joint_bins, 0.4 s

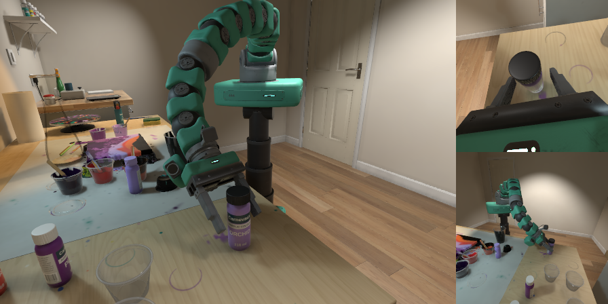R joints -23 28 20 11 61 17 66, 808 130 57, 44 62 -64, 82 -58 0, 70. Torso joints 424. Camera 1168 242 316, -89 -31 -34, -32 95 -4

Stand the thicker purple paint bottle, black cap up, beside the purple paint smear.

130 125 130 131 121 128 125 255 128
